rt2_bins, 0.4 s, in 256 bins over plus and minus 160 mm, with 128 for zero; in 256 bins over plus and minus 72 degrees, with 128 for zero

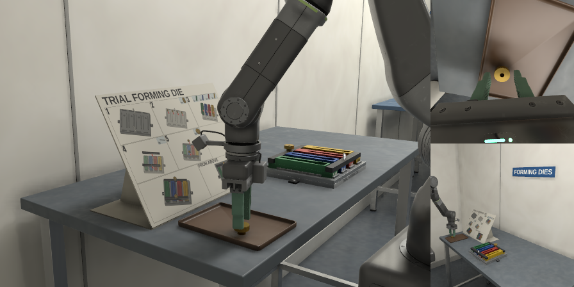R 407 126 37, 0 0 -100, 40 -92 0, 42. Base. Camera -97 771 358, 65 -73 -21, -75 -66 0

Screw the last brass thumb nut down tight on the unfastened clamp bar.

0 128 128 120 128 128 128 159 128 128 128
